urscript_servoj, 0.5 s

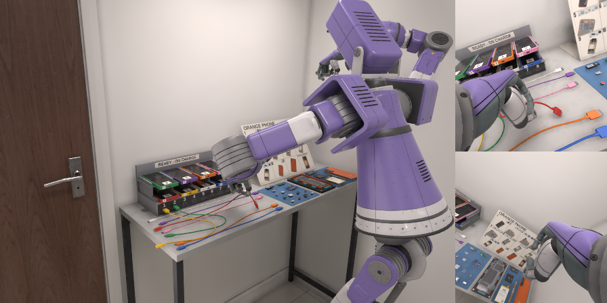R joints 18 126 27 114 113 -67 39, 400 -274 1331, 0 0 -100, 100 0 0, 11, tips 17 28 106, 17 66 108, 6 43 74, -10 40 66. L joints 63 70 -79 125 27 -48 85, 408 190 915, 0 -29 -96, -100 -6 2, 0, tips 18 -39 106, 19 -51 108, 7 -45 64, -10 -43 57. Torso joints 503. Base. Camera -479 1000 1428, 74 -61 -27, -63 -77 1
servoj([0.3058, 2.2003, 0.4731, 1.9961, 1.9644, -1.1695, 0.6766]) # right
rq_move(224) # right
set_thumb([0.017, 0.028, 0.106]) # right
set_index([0.017, 0.066, 0.108]) # right
set_middle([0.006, 0.043, 0.074]) # right
set_ring([-0.010, 0.040, 0.066]) # right
servoj([1.0990, 1.2135, -1.3861, 2.1881, 0.4695, -0.8408, 1.4788]) # left
rq_move(255) # left
set_thumb([0.018, -0.039, 0.106]) # left
set_index([0.019, -0.051, 0.108]) # left
set_middle([0.007, -0.045, 0.064]) # left
set_ring([-0.010, -0.043, 0.057]) # left
set_torso([0.503])
set_base([0.000, 0.000, 0.0000])

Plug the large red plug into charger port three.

servoj([1.1029, 1.2987, -1.3957, 2.2508, 0.5217, -0.7692, 1.3868]) # left
set_thumb([0.018, -0.044, 0.104]) # left
set_index([0.020, -0.046, 0.105]) # left
set_middle([0.007, -0.044, 0.063]) # left
set_ring([-0.010, -0.042, 0.056]) # left
set_base([0.000, 0.000, 0.0001])
